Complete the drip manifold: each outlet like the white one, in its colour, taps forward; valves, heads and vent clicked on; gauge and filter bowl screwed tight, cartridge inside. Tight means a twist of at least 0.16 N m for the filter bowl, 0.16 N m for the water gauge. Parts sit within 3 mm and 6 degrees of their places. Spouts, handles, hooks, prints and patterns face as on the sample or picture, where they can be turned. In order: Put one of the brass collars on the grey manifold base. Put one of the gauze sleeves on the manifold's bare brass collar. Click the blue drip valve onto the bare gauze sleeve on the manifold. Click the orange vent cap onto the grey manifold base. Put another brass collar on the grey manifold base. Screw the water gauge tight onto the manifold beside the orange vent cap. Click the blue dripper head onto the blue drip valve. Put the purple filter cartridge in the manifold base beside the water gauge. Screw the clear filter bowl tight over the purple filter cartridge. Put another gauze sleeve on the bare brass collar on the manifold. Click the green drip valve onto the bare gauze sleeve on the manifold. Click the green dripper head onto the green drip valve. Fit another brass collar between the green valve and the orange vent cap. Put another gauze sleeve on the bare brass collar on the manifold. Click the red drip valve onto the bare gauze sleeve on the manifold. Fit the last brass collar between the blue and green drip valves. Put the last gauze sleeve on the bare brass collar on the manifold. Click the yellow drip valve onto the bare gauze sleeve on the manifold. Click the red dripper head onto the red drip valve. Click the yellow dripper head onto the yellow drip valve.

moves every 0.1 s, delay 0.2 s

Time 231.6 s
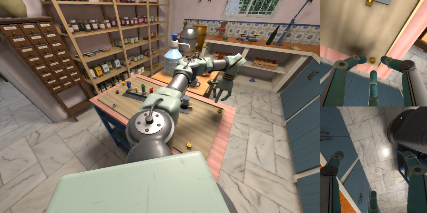C544 R607578154500600500483500598142t500418647i571541647m429541647e562541103 L601616390499600500466500594039t500528647i524486646m476486646e536555366 E580543

L508529497
L506520498
L503510499
L501503499
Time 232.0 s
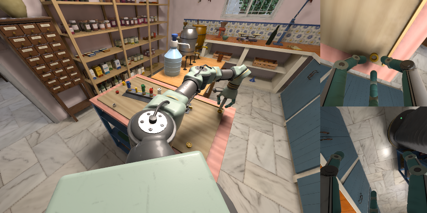C544 R607578154500600500483500598142t500418647i571541647m429541647e562541103 L607628388499600500467499594039t500528647i524486646m476486646e542561362 E580543

hold
hold
hold
L498505500
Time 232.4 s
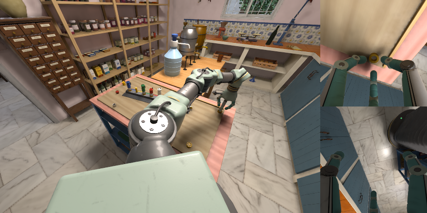C544 R607578154500600500483500598142t500418647i571541647m429541647e562541103 L608630388499600500467499594039t500528647i524486646m476486646e543562362 E580543

L499511500
L499517500
L499518499t500496500i497502500m503502500
L498515499t500495500i496502500m504502500
L498510499m504502500
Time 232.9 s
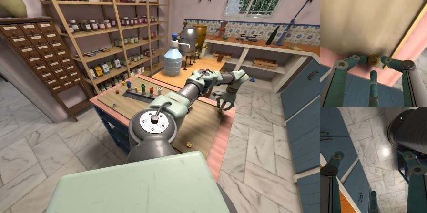C544 R607578154500600500483500598142t500418647i571541647m429541647e562541103 L608635388499600500467499594039t500528647i524486646m476486646e544565360 E580543

L498505499t500495500i496502500m504502500
Lt500495500i496502500m504502500
Lt500495500m504502500
Lt500495500i496502500m504502500
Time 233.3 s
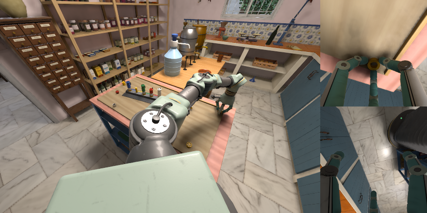C544 R607578154500600500483500598142t500418647i571541647m429541647e562541103 L608638388500600500467499594029t500522647i520489646m480489646e544566360 E580543

L498501500t500498499i497502499m503502499
Lt500495498i493504497m507504497
Lt500492495i489506494m511507494
L498499500
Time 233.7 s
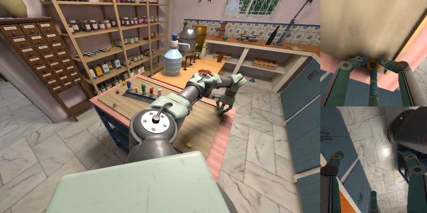C544 R607578154500600500483500598142t500418647i571541647m429541647e563541104 L609638388500600500467499594025t500519647i518489647m482489647e545566360 E580543

L498492499t500492496i490506495
L498481500
L498466499
L498455499
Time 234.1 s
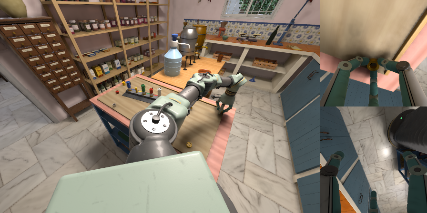C544 R607578154500600500483500598142t500418647i571541647m429541647e562541103 L608636388499600500467499594023t500519646i517490646m482490646e544565360 E580543

L499447498
L499445499
L498446499
L498450499
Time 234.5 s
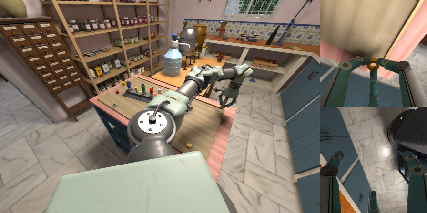C544 R607578154500600500483500598142t500418647i571541647m429541647e562541103 L608620388500600501467499594023t500519646i517490646m482490646e542556362 E580543

L499458499
L499469499
L499481499
hold
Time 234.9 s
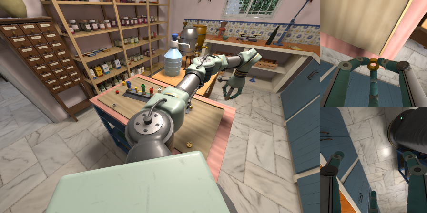C544 R607578154500600500483500598142t500418647i571541647m429541647e562541103 L608604388500600500467499594023t500519646i517490646m482490646e542548362 E580543

hold
hold
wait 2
B498501500
B493506502
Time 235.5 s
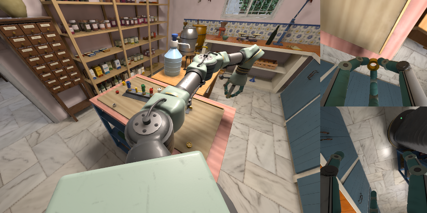C544 R607578154500600500483500598142t500418647i571541647m429541647e562541103 L608603388499600500467499594023t500519646i517490646m482490646e543547362 E580543

B486512504
B478519507
B471525509
B464530511
